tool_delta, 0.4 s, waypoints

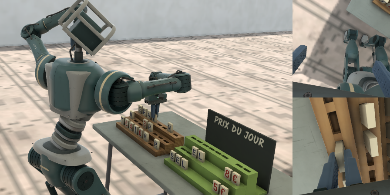R 78 733 1984, 0 100 1, -86 0 -51, 12. L -327 412 2051, 0 100 1, 75 0 -66, 110. Base. Camera 846, 1 31 95, 100 -4 0

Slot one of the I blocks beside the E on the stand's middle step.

R500500497500500500488 B500500500
